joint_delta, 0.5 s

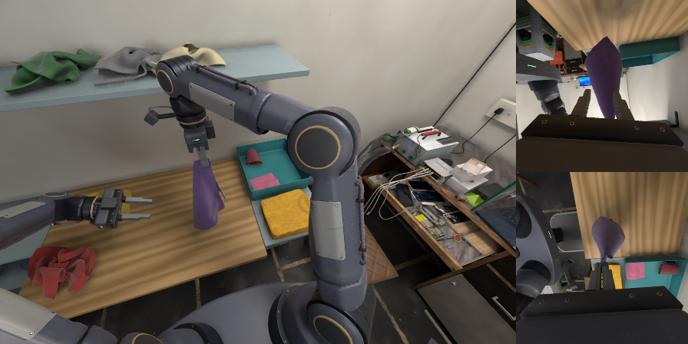R joints -33 39 8 59 -18 98 130, 464 18 1201, -7 0 -100, 100 0 -7, 2. L joints 37 39 14 85 33 83 40, 469 236 1038, -4 -92 -38, 97 -12 19, 41. Torso joints 559. Base. Camera 50 -20 1572, 65 -19 -73, -28 -96 0

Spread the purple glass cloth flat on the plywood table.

R477527489466474543501498 L528578484510555492536500
